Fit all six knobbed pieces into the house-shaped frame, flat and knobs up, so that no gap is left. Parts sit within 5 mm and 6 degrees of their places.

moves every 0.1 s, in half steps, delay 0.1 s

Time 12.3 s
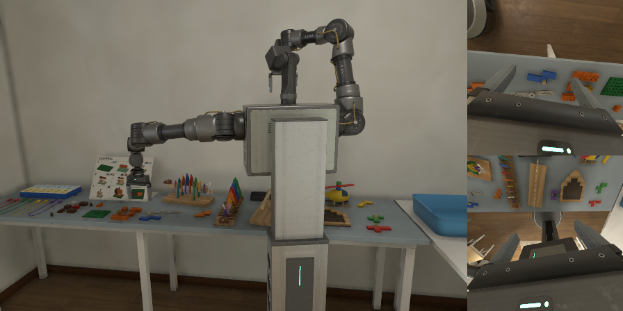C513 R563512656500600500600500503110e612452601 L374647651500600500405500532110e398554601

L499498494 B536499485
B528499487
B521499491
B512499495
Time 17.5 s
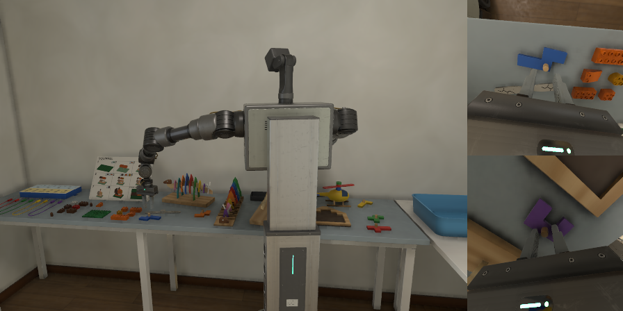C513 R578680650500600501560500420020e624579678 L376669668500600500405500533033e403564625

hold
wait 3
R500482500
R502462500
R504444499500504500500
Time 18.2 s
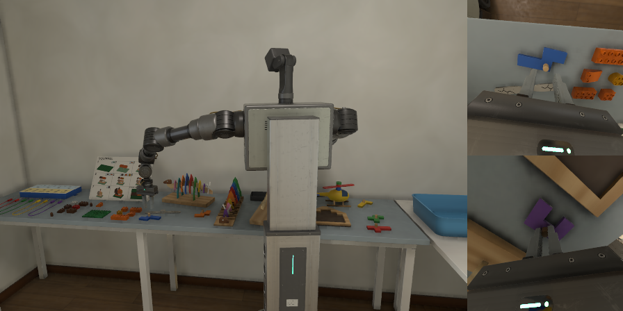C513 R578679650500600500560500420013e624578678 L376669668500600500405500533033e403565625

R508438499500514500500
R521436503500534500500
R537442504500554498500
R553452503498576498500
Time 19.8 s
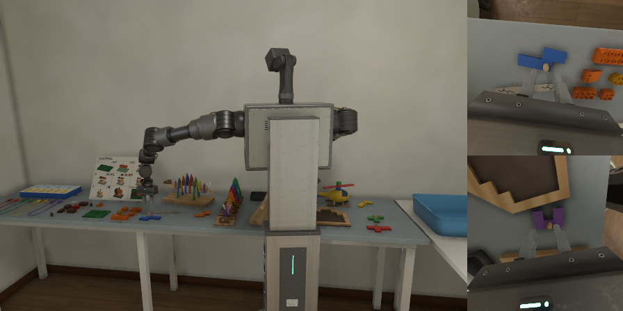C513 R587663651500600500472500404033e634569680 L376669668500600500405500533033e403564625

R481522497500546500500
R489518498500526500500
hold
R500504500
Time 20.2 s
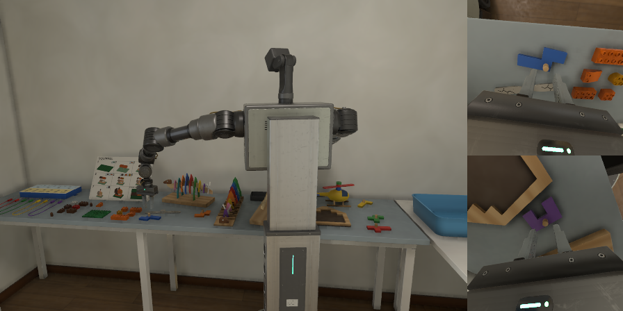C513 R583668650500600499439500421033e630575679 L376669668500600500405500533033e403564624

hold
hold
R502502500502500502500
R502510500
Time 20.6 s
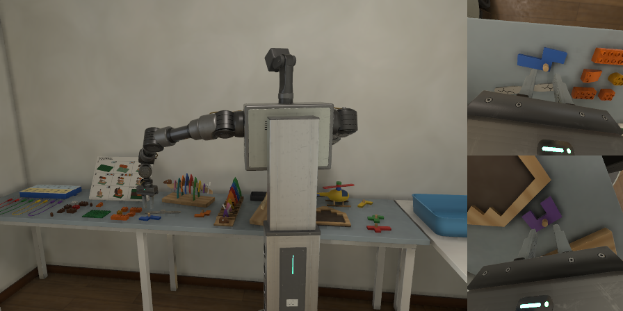C513 R583668650500600500439500421033e631575679 L376669668500600500405500533033e403564625

R502524500
R502536500
R500542500
R500542500
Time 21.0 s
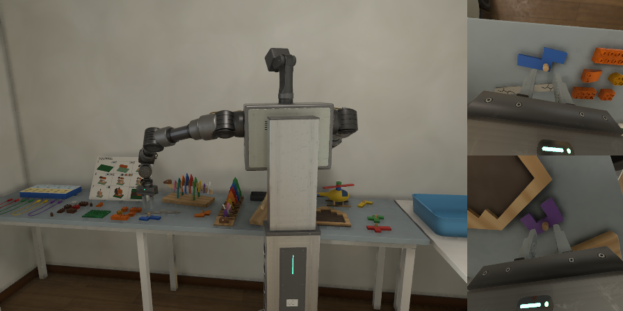C513 R583674650500600500439500421033e632578678 L376669668500600500405500533033e403564625

R500530500
R502518500
hold
R500502500
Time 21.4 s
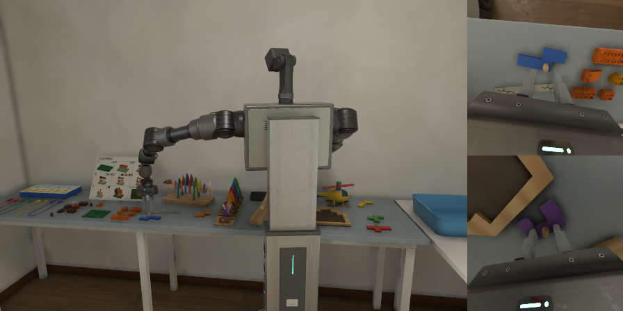C513 R583680650500600500439500421033e632583676 L376669668500600500405500533033e403564625

hold
R500500500500500500467
hold
hold
hold
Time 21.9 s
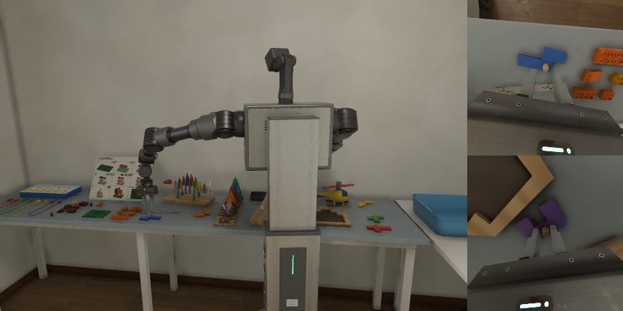C513 R583680650500600500439500421013e632583675 L376669668500600500405500533033e403564625

hold
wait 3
R500482500e497482509
R500464500e496470515
R502448502500504500500e499462516
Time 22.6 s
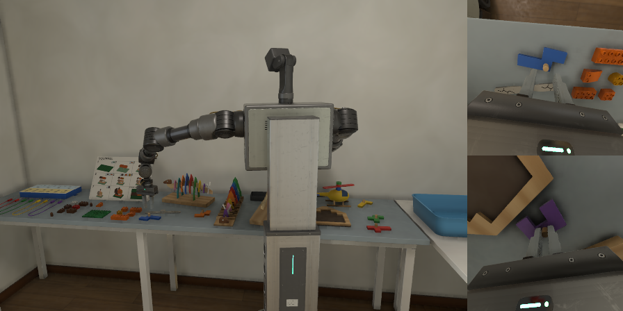C513 R583677651500600501439500421013e632582676 L376669668500600500405500533033e403564625

R508440501500512500500e501456516
R518438501500530500500
R531444503498550500500
R545452504498572500500
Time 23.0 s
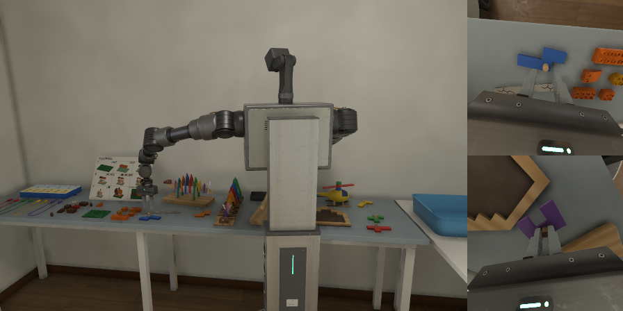C513 R585666651499600501428500431013e633573679 L376669668500600500405500533033e403564625

R556462505500588500500
R561474504500598500500
R564482505500602500500e569476486
R562488506500602500500
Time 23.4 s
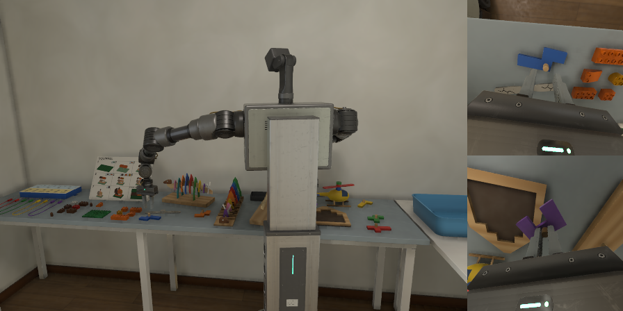C513 R598658652499600501400499495013e649566678 L376669668500600500405500533033e403565625

R562494506498602500500
R562498506498602500500
R562504506500602500500
R562508506500602498500
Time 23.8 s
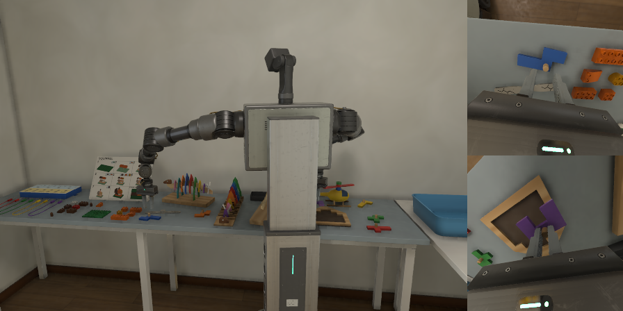C513 R609657653500600500416499555013e660564673 L376669668500600500405500533033e403565624

R562512506500602498500e564498461
R562518506500602500500e568496456
R562522506500600500500
R562526506500598500500
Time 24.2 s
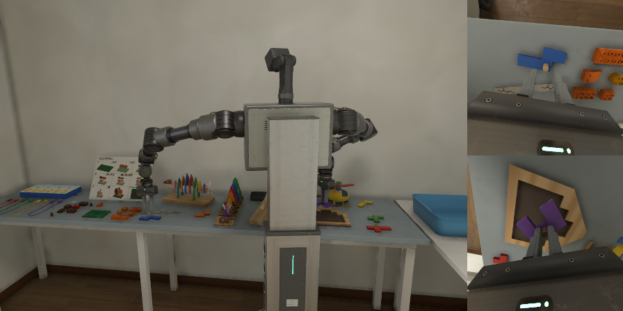C513 R624661654500600500482500598013e678564662 L376669668500600500405500533033e403565624

R560532506500596500500
R551538503500584500500
R541540503500568500500
R527536502502544500500
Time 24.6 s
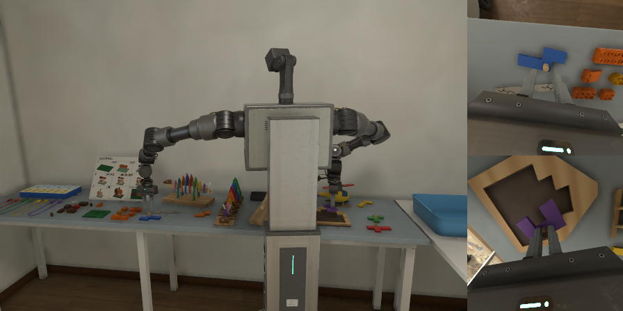C513 R634668655501600499541500591013e687568652 L376669668500600500405500533033e403565624

R512530502502522500500e506512489
R504518501500508500500
hold
hold
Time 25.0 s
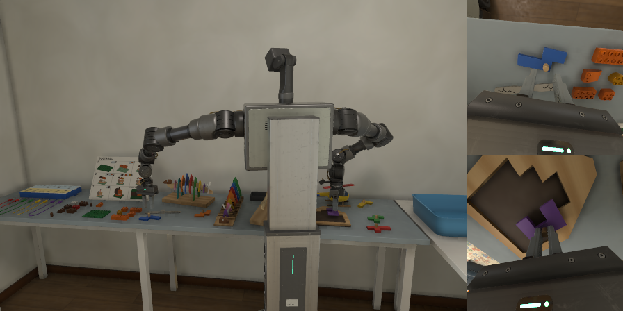C513 R636673655501600500550500586013e688569651 L376669668500600500405500533033e403564625

hold
R500500498
R497504496
R495506495
R497508496
R500510498
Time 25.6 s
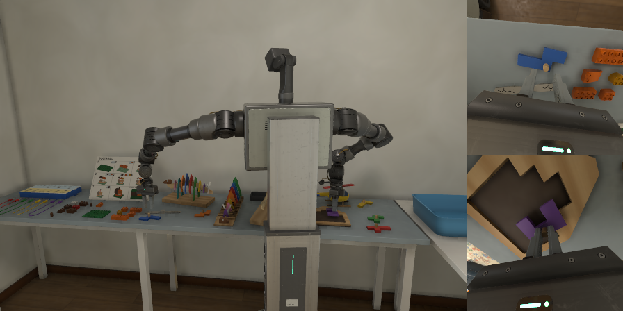C513 R635673655501600500550500587013e687570651 L376669668500600500405500533033e403564625

R500510500
R500506500
R500504502
hold
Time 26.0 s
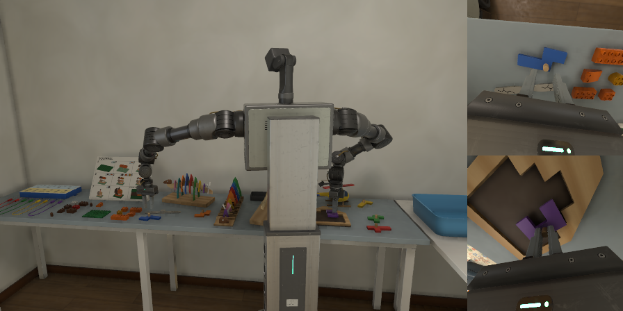C513 R635675654501600500550500587013e687571651 L376669668500600500405500533033e403564625

R498502500
R498502498
hold
R502502498
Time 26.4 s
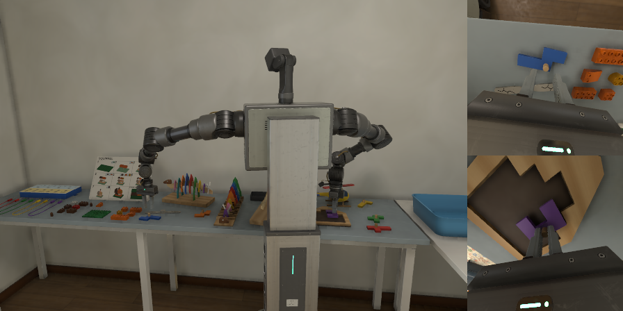C513 R635676655501600500550500587013e687572651 L376669668500600500405500533033e403564625

hold
R502502500
R502504502
R502506502
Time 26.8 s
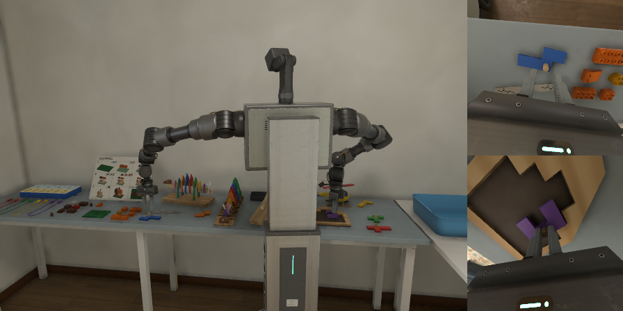C513 R635676654501600500550500587013e687572651 L376669668500600500405500533033e403564625

R502508502
R502508502
hold
hold
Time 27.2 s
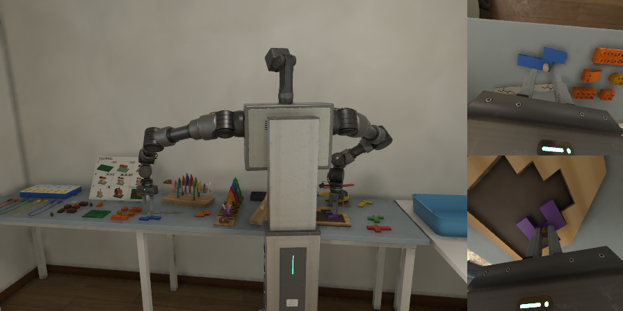C513 R636678655501600500550500587013e687573650 L376669668500600500405500533033e403564625

R500500500500500500511
hold
hold
hold
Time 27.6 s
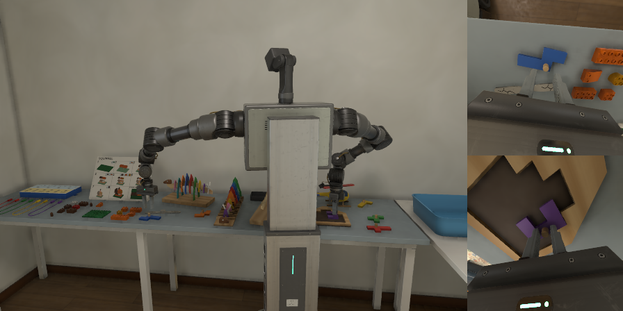C513 R636678655501600500550500587024e687573650 L376669668500600500405500533033e403564625

hold
R500488500
R500472500500500500509
R506460499
R515454495500502500500
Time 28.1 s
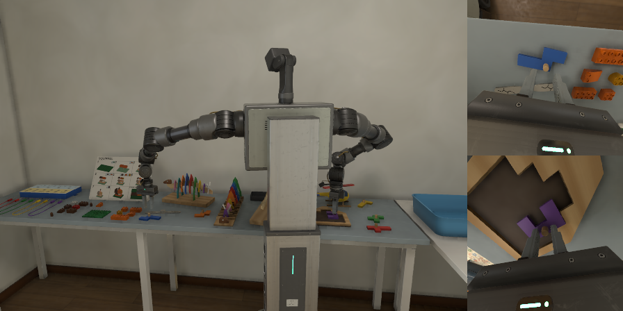C513 R636674655500600500550500587024e688570650 L376669668500600500405500533033e403564625

R543458491500504500500
R575468485500506500500
R608482478500508500500e575460404
R629492472500510500500e580456383
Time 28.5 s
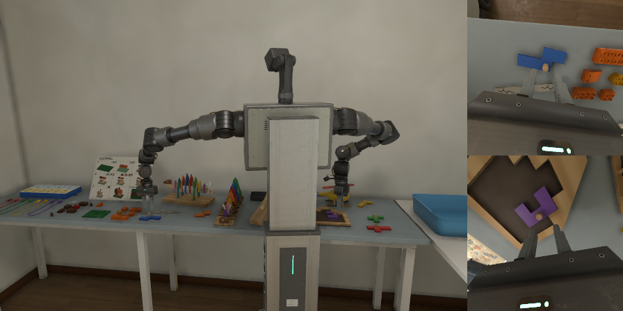C513 R647666653501600500553500585033e699562638 L376669668500600500405500533033e403564625

R641500470500510500500e568462375
R641504470500510500500e555466379
R628508474500510500500e538472400
R608510478500508500500
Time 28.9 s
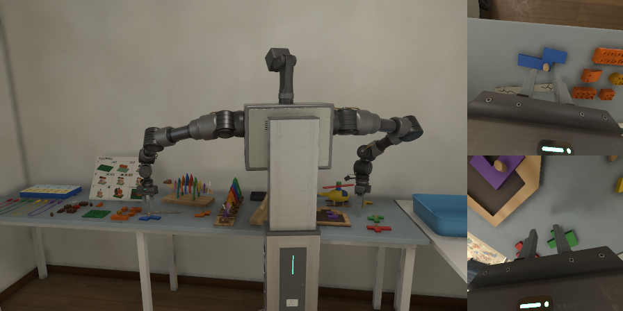C513 R671666647500600500558500582033e709557619 L376669668500600500405500533033e403565625

R575510485500506500500
R541508493
R516504497
hold
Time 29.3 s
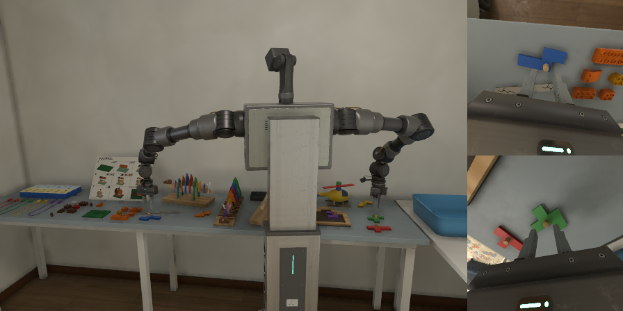C513 R688668644500600500561500579033e712554608 L376669668500600500405500533033e403564625

hold
hold
R500504500
R498510502
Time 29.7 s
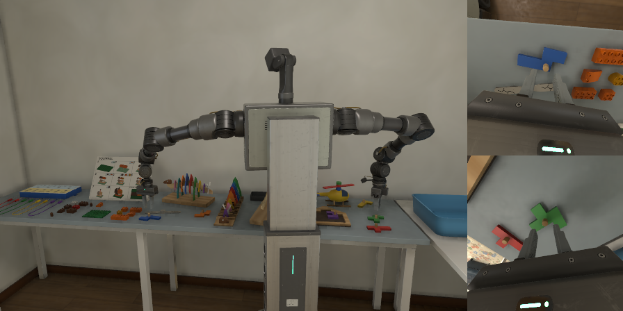C513 R688669644500600500561500579033e712554608 L376669668500600500405500533033e403564625

R498524502
R498536500
R500544500
R500542500
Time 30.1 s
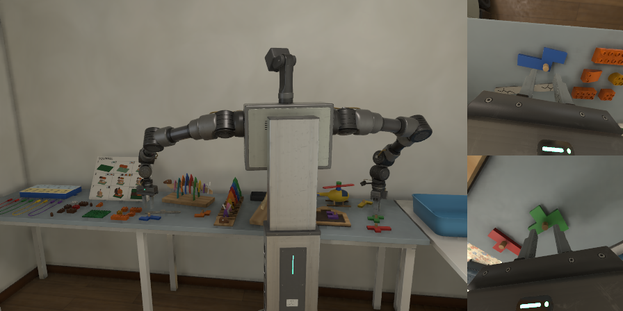C513 R688675644500600500561500579033e711557612 L376669668500600500405500533033e403564625

R500530500
R500518500
hold
hold
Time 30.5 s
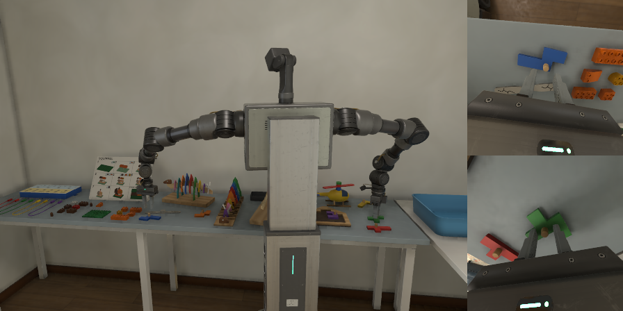C513 R688680644500600500561500579033e710560614 L376669668500600500405500533033e403564625

hold
R500500500500500500467
hold
hold
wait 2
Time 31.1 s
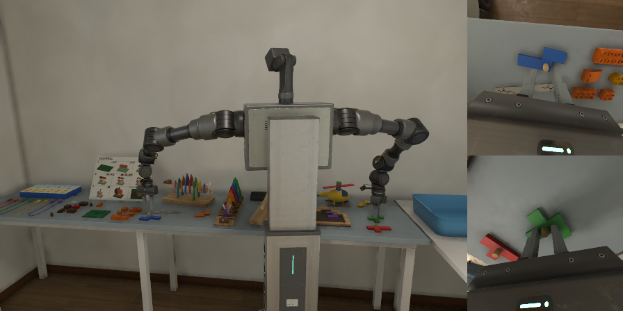C513 R688680644500600500561500579014e710560614 L376669668500600500405500533033e403564625

hold
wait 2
R500482500
R498462500
R494442499
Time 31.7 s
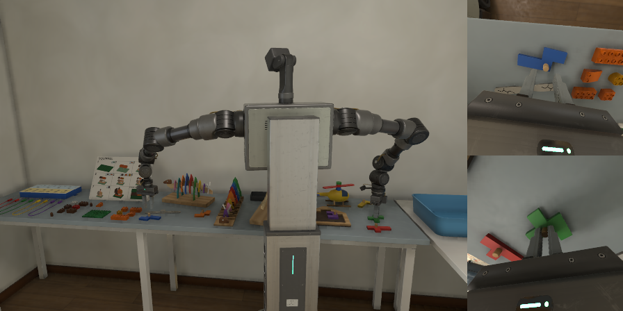C513 R688677644500600500561500579013e711558612 L376669668500600500405500533033e403564625

R482436499
R452438504500498500500
R420448507500496500500e496490525
R388464511500494500500e483502566
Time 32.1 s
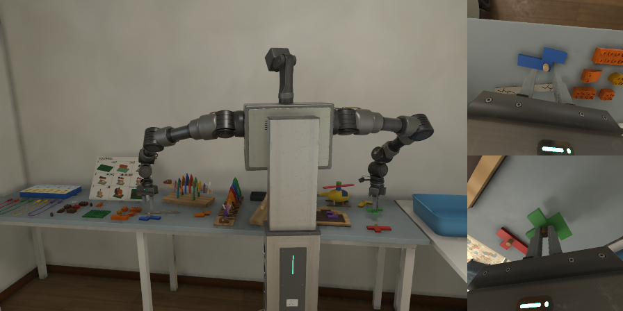C513 R683666644500600500561500579013e712554609 L376669668500600500405500533033e403564625

R370478514500494500500
R356490514498492500500
R356500512498492500500
R352510513500492500500e405548648
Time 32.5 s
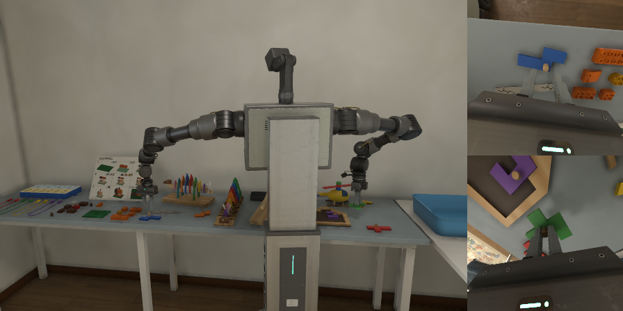C513 R655661647500600500557500582013e702560634 L376669668500600500405500533033e403564625

R356518510500494502500e388550639
R374524509500494502500e386544617
R400526507e401538584
R436526505500498500500e433534548
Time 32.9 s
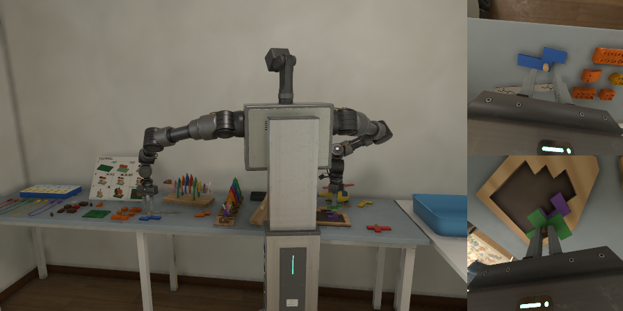C513 R627665650500600500553500585013e680569659 L376669668500600500405500533033e403564624

R468522501
R490514500
R498506500
hold
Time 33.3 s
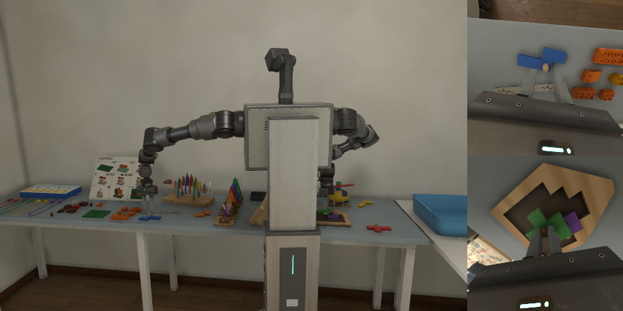C513 R621669650500600500552500585013e675572661 L376669668500600500405500533033e403564625

hold
hold
R498504502500498500500
R498508502
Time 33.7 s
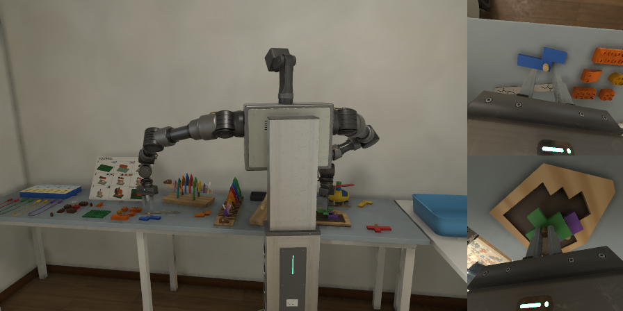C513 R621669650500600500552500585013e675573661 L376669668500600500405500533033e403564625

R498510502
R498510500
R500512500
R500512498
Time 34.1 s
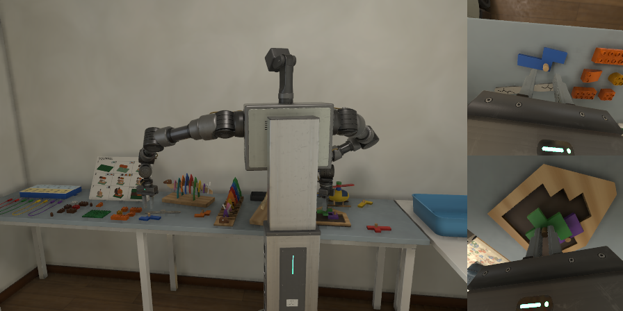C513 R620671651500600500552500586013e675574661 L376669668500600500405500533033e403564625

R500512500
R500512500
R502512500
R502508500
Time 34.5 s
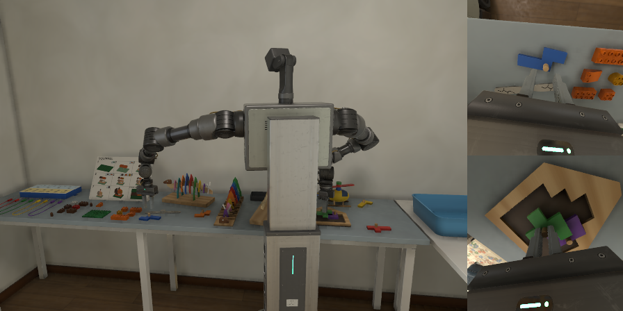C513 R620673651500600500552500586013e675576661 L376669668500600500405500533033e403564625

R502506500
R500504500
R498502502
R498502500
